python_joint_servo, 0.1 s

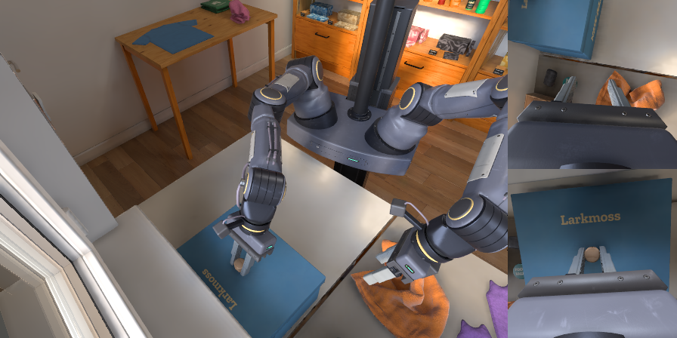R joints -11 81 57 23 -90 79 45, 744 -19 154, 39 -9 -92, -24 -97 0, 27. L joints 22 42 24 63 -9 69 -104, 617 247 201, 16 -45 -88, -96 11 -24, 60. Torso joints 505. Base. Camera 977 216 814, -55 -41 -72, -54 84 -6
right.servo_j([-0.199, 1.417, 1.002, 0.407, -1.577, 1.383, 0.786])
right.gripper.move(0.027)
left.servo_j([0.383, 0.741, 0.419, 1.093, -0.154, 1.196, -1.815])
left.gripper.move(0.060)
torso.move(0.505)
base.move(0.000, 0.000, 0.000)

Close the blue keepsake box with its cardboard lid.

right.servo_j([-0.187, 1.411, 1.000, 0.435, -1.577, 1.380, 0.801])
right.gripper.move(0.000)
